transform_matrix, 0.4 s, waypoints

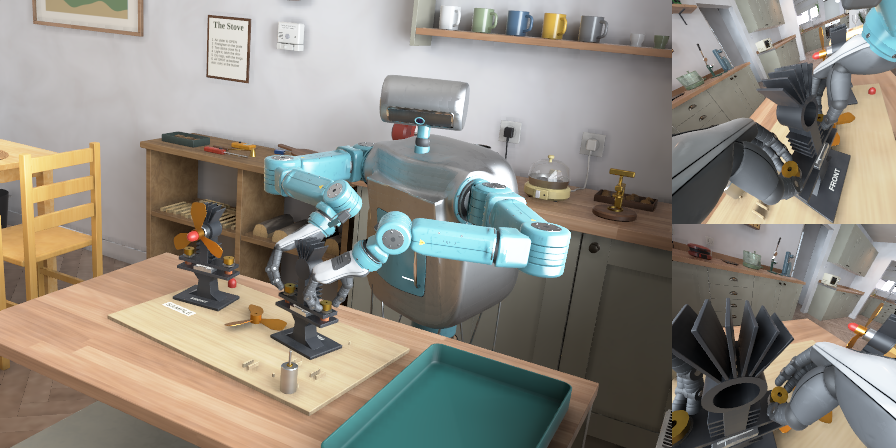R 548 111 127, 22 36 -91, 84 -54 0, 24, tips 14 28 124, 22 67 125, 4 68 124. L 528 225 128, -14 -32 -94, -92 40 0, 22, tips 17 -28 124, 21 -67 126, 4 -64 124. Base. Camera 1312 1338 707, -55 -78 -29, -83 56 7
right matrix: 0.487 0.844 0.224 0.548 0.764 -0.536 0.359 0.111 0.424 -0.004 -0.906 0.127; gripper: 0.024; thumb: 0.014 0.028 0.124; index: 0.022 0.067 0.125; middle: 0.004 0.068 0.124
left matrix: -0.376 -0.915 -0.143 0.528 -0.859 0.402 -0.316 0.225 0.347 0.004 -0.938 0.128; gripper: 0.022; thumb: 0.017 -0.028 0.124; index: 0.021 -0.067 0.126; middle: 0.004 -0.064 0.124
base: 0.000 0.000 0.000

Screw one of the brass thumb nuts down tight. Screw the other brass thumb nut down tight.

right matrix: 0.486 0.845 0.223 0.547 0.765 -0.535 0.360 0.111 0.423 -0.004 -0.906 0.127; gripper: 0.028; thumb: 0.014 0.025 0.124; index: 0.022 0.069 0.125; middle: 0.004 0.069 0.125
left matrix: -0.376 -0.916 -0.142 0.528 -0.859 0.402 -0.316 0.225 0.347 0.003 -0.938 0.128; gripper: 0.028; thumb: 0.016 -0.025 0.124; index: 0.021 -0.068 0.126; middle: 0.004 -0.068 0.125
